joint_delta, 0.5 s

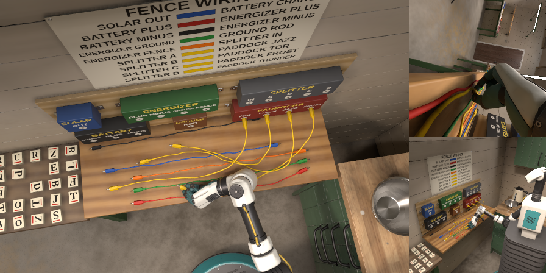R joints 26 -7 83 55 -89 -136, 553 10 11, 66 50 -56, -61 79 0, 0, tips 12 38 125, 15 61 126, 7 44 65, -10 41 58, -21 40 52. Torso joints 428. Base. Camera 372 12 1293, 25 -9 -96, -35 -94 0

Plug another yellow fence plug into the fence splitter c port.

R462481549460539536505t500495500i499505500m500500501r500500501l500500501 B500500500
